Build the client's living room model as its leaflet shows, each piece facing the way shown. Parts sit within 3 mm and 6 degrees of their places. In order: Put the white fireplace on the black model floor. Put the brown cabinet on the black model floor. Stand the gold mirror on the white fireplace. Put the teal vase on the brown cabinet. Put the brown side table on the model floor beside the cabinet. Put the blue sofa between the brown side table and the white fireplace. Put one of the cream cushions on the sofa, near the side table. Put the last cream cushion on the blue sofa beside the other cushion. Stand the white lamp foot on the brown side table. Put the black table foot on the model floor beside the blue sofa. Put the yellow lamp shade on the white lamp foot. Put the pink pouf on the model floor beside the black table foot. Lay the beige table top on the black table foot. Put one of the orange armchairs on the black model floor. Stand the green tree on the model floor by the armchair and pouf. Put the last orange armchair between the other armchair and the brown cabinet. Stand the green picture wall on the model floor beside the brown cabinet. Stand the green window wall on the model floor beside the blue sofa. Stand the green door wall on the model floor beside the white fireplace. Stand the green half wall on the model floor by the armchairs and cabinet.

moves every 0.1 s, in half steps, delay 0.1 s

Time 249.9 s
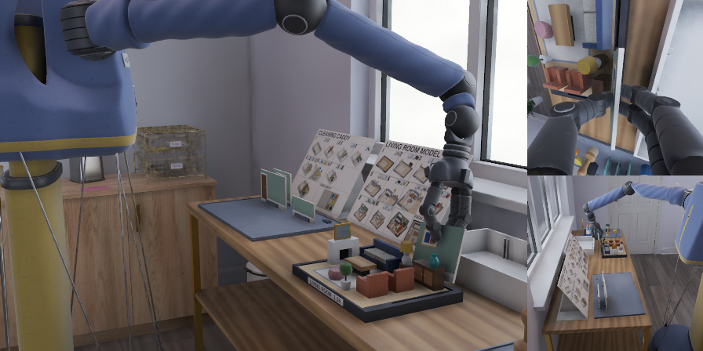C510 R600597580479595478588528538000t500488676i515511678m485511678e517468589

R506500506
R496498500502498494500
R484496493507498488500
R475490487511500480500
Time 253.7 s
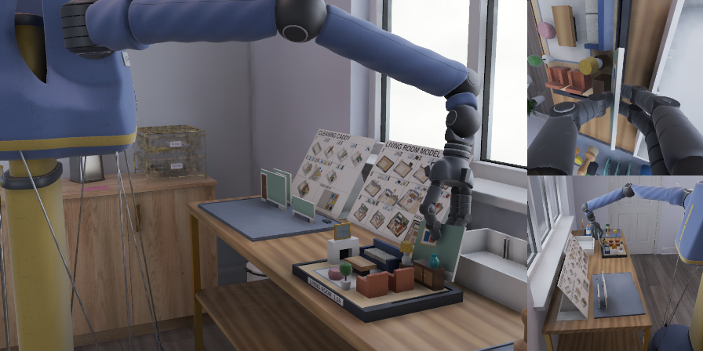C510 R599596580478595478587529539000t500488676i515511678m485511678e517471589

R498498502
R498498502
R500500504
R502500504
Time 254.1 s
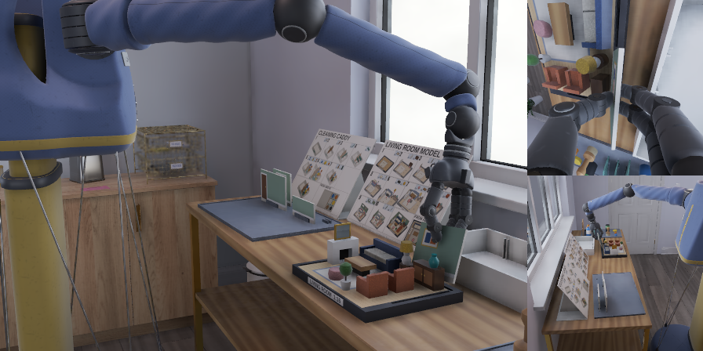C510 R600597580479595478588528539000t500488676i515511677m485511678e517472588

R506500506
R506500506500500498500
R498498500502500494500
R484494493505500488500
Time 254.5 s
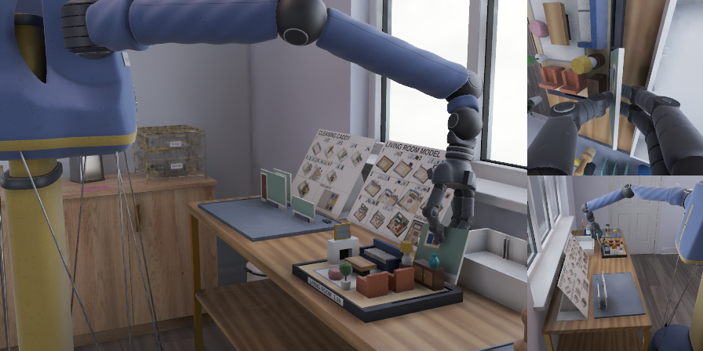C510 R602598580479595478588528539000t500488676i515511677m485511678e518473590

R474492489509500480500
R468492489513500477500
R467494487517498475500
R469496487517498477500
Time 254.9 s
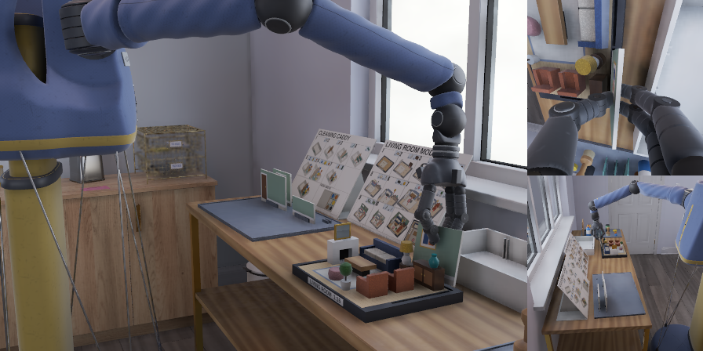C510 R597597578493599485591513540000t500488676i515511677m485511678e508467570

R474498489515498481500
R482500493513498487500
R488500497
hold
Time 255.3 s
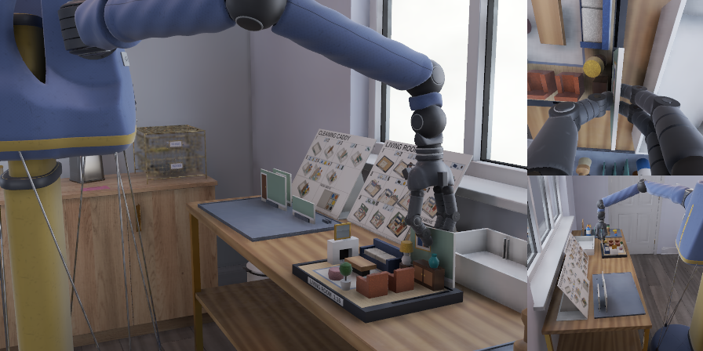C510 R593597576505600494591498542000t500488676i515511678m485511678e495467550

R498496504502500500500
Rt500519491
R496496502
R492492506500500498500e498498498
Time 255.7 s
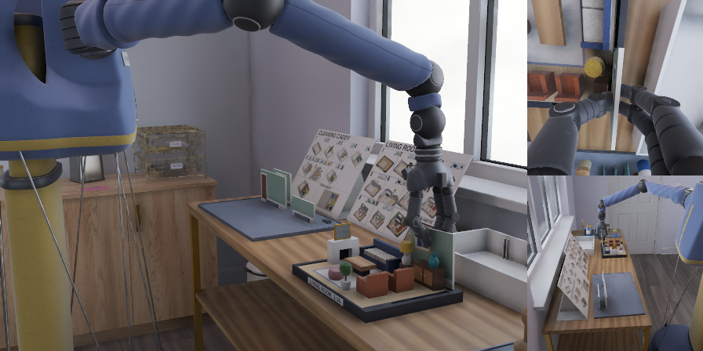C510 R593598576505600495591497542000t500488676i515511678m485511678e493467549

R488490509502498496500e492498492
R490494506504498496500e492502492
R494498498506500498500e498508498
R498502494508500500500e502514500
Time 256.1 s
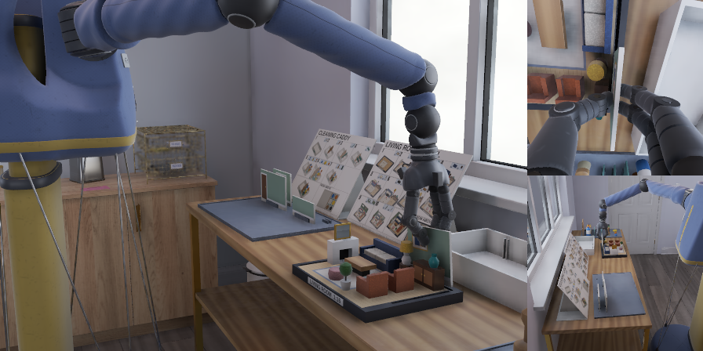C510 R592597577508600497590494543000t500488676i515511678m485510678e491466546

R500504494508500502500
R500504494506500502500
R498508494506500502500
R500502496
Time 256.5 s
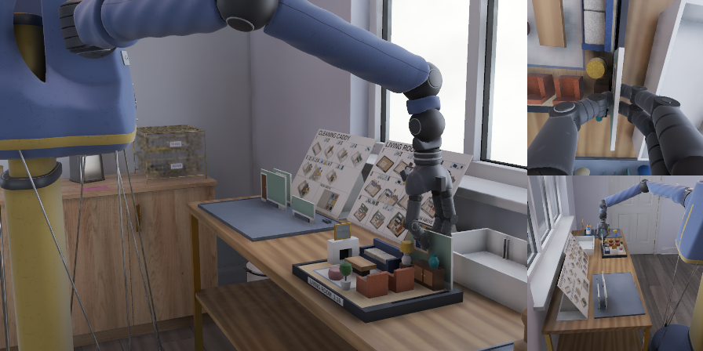C510 R592599575506600502590494542000t500488676i515511678m485510678e491467546

R498502498502500500500
hold
hold
hold
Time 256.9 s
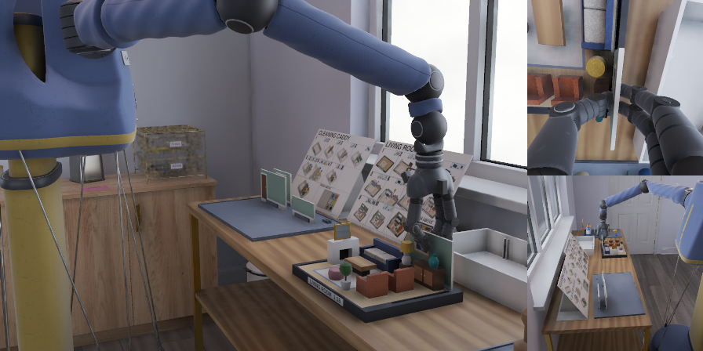C510 R592600575506600503590493542000t500488676i515511678m485510678e490468545

hold
Rt500514494i500487495m500487495
Rt500505498i500496498m500496498
Rt500499500i500501500m500501500
Rt500498500i500502500m500502500
Rt500497500i500503500m500503500
Rt500497500i500503500m500503500
hold
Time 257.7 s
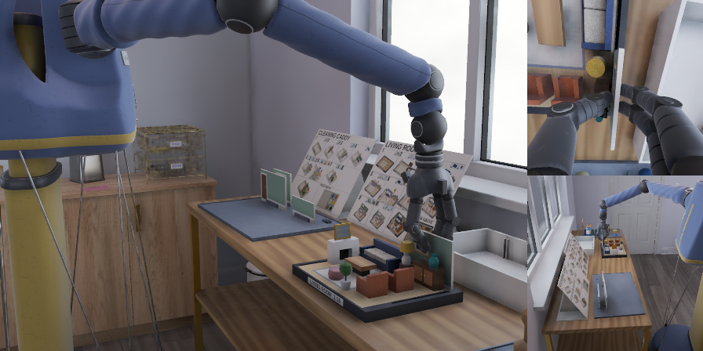C510 R592600575506600503590493542006t500485677i515514678m485513678e490468545

Rt500498500m500502500
R498492502i500501500
R498472502t500499500m500501500
R498450502t500497500i500503500m500503500
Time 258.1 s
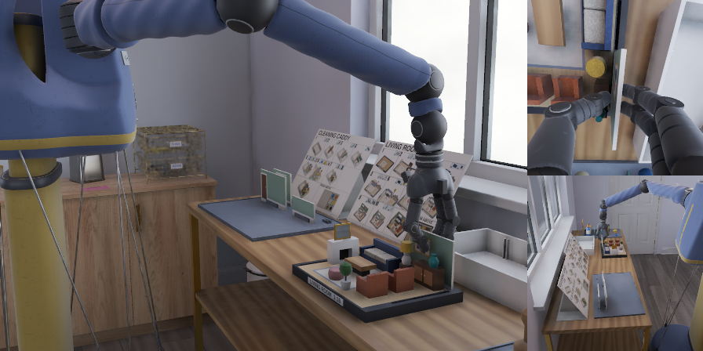C510 R592599575506600503590493542010t500483677i515516678m485516678e490468545

R496434506
R489432518
R478442555e502478504
R464460595e508480510
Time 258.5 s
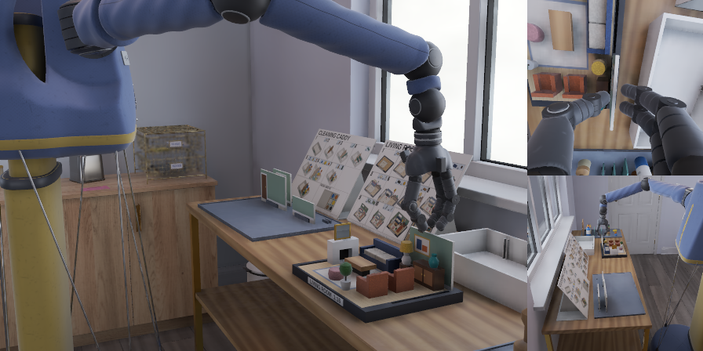C510 R591586577506600504590493542016t500480677i515518678m485518678e488464543

R457478620e515492517
R453488626e521500523
R451494626e525498529
R451498626
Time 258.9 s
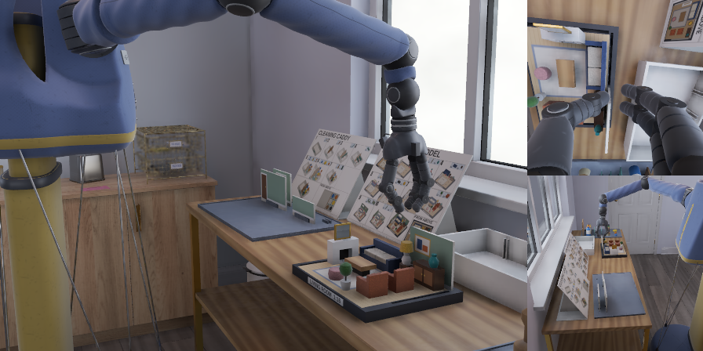C510 R583583602506600503590493542016t500480677i515518678m485518678e489460545

R452496628
R452498628e538502546
R452498628e542498554
R450498628e542502556
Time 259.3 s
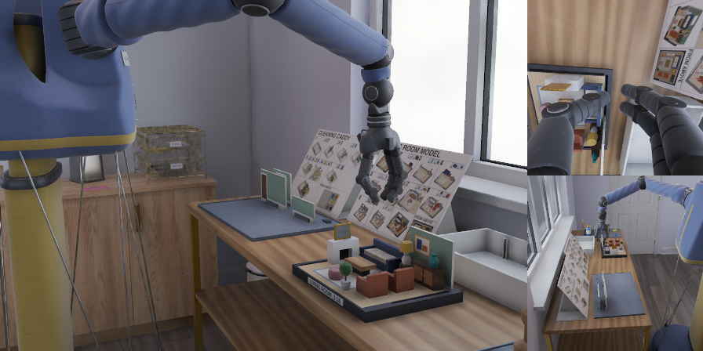C510 R573583629506600503590493542016t500480677i515518678m485518678e496460553

R451498626e541506560
R452496628e543506566
R453496626500500500500e545506574
R451496626e545506578
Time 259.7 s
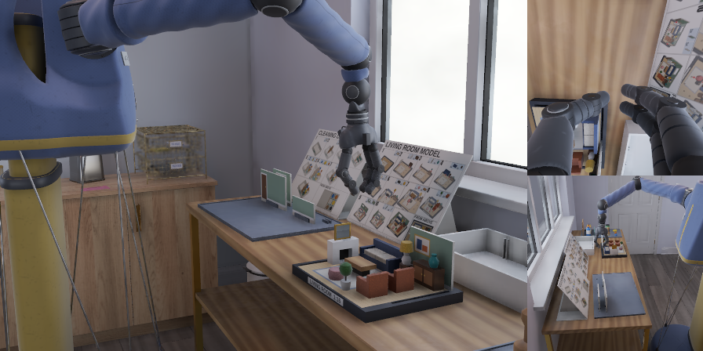C510 R563583657506600503590493542016t500480677i515518678m485518678e505459566

R450496628e543508580
R452496628e542510588
R453498626e540510594
R453496626e536508594
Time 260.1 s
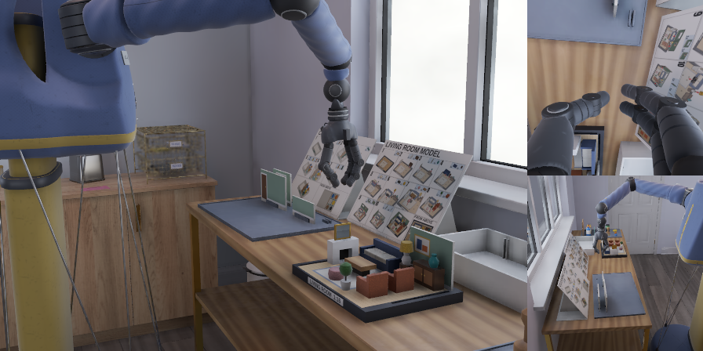C510 R553583684506600502591494542016t500480677i515518678m485518678e515460584

R451498626e534510602
R451498626e530510603
R452496628e525510607
R452496628e523510613
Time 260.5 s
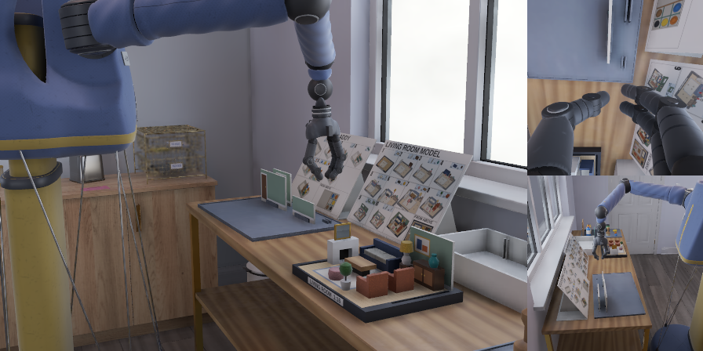C510 R544583711506600502590494542016t500480677i515518678m485518678e522460606

R453496626e517508615
R450498628500500500500e513514615
R451502626e507518614
R454494628e501510620
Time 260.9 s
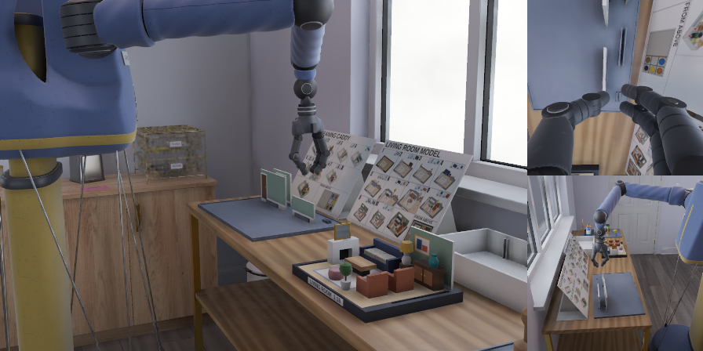C510 R534583738505600502591494542016t500480677i515518678m485518678e526462632

R451498626e495510620
R451496626e489510622
R453496626e483512621
R453498626e477506621
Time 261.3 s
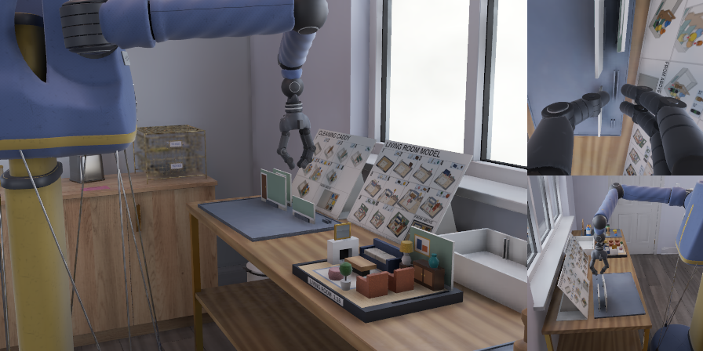C510 R524583765505600502591495542016t500480677i515518678m485518678e525463658

R453500624e466480629
R455502618e463480621
R464506593e470506589
R475510561e480518557
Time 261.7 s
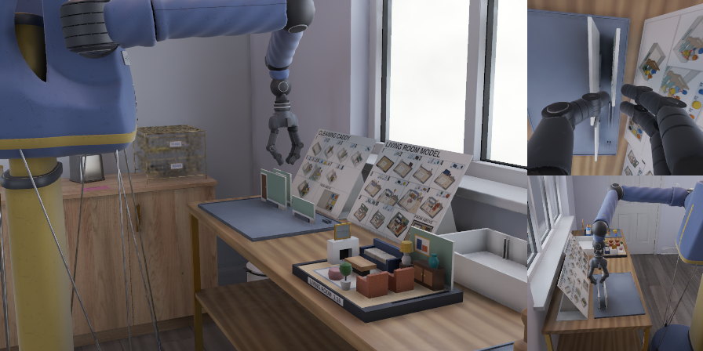C510 R515583791505600502591495542016t500480677i515518678m485518678e519461686

R489506528
hold
R498496498
hold
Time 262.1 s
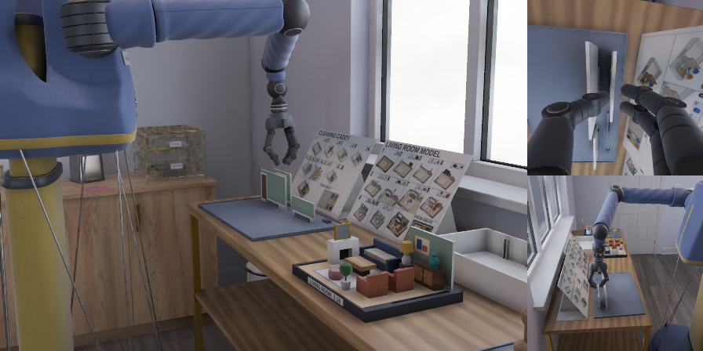C510 R513585797505600502591494542016t500480677i515518678m485518678e516463693

R496500500
R496516498
R494530496
R494538496
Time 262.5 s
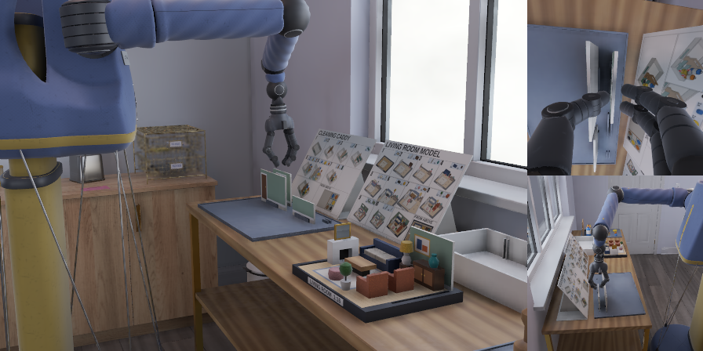C510 R513587796505600502591494542016t500480677i515518678m485518678e516464693

R496536500502502500500
R496532500
R498522500
R498510500e498506504
